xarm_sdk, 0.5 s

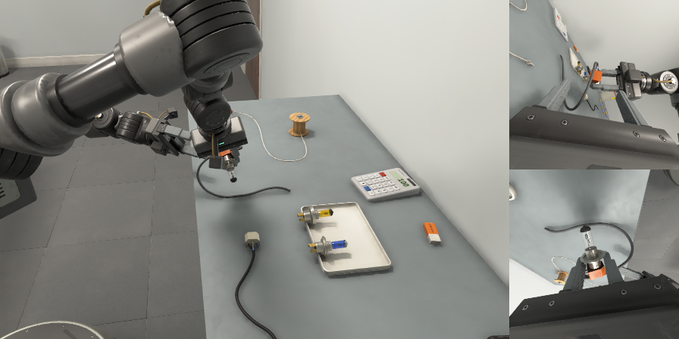R 489 -358 110, 45 16 -88, -70 67 -24, 33. L 496 -252 109, 10 -99 2, -56 -4 83, 85. Camera -148 -883 616, 69 48 -54, 58 -82 1
right.set_servo_cartesian([488.6, -358.1, 109.7, -164.4, 24.5, -127.0])
right.set_gripper_position(254)
left.set_servo_cartesian([496.5, -251.7, 109.1, 88.6, -34.1, 6.8])
left.set_gripper_position(657)

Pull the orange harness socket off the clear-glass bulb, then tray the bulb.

right.set_servo_cartesian([488.5, -358.7, 109.6, -164.5, 24.5, -127.0])
right.set_gripper_position(209)
left.set_servo_cartesian([502.6, -324.3, 113.2, 88.5, -34.1, 7.2])
left.set_gripper_position(425)
